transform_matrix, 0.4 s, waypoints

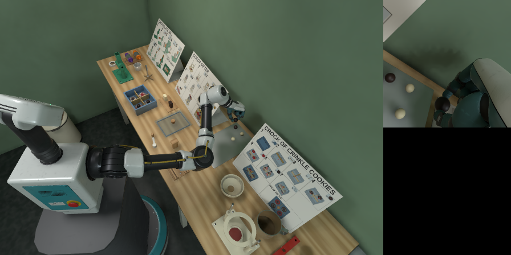R 374 -708 183, -24 -11 -96, 33 -94 3, 9, tips 15 30 124, 15 65 126, 7 43 67, -10 41 60, -21 40 54. Base. Camera -345 -441 1072, 60 -3 -80, -4 -100 0
matrix: 0.914 0.329 -0.237 0.374 0.310 -0.944 -0.113 -0.708 -0.261 0.030 -0.965 0.183; gripper: 0.009; thumb: 0.015 0.030 0.124; index: 0.015 0.065 0.126; middle: 0.007 0.043 0.067; ring: -0.010 0.041 0.060; little: -0.021 0.040 0.054
base: 0.000 0.000 0.000

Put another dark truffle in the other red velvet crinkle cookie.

matrix: 0.865 0.446 -0.231 0.436 0.426 -0.895 -0.134 -0.563 -0.266 0.018 -0.964 0.192; gripper: 0.000; thumb: 0.015 0.036 0.124; index: 0.015 0.060 0.124; ring: -0.010 0.040 0.061
